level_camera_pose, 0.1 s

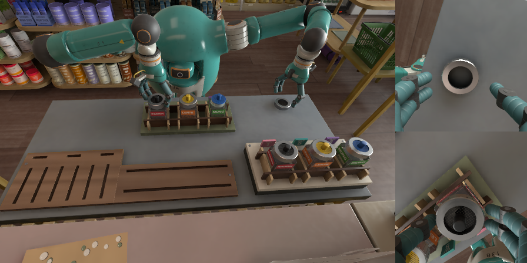R -122 480 534, 0 100 1, -85 0 52, 64, tips 0 -41 145, 12 40 147, -12 40 147. L 379 543 643, -1 100 0, 41 0 -91, 79, tips 0 48 146, 12 -47 147, -12 -47 147. Base. Camera 595, 3 77 63, 100 -4 0
R470620384500600501415500552064t500500500i500500500m500500500 L595636411499600500541500409079t500500500i500500500m500500500 B500500500

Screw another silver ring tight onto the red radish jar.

R470620384500600501415500552055t500505500i500495500m500495500
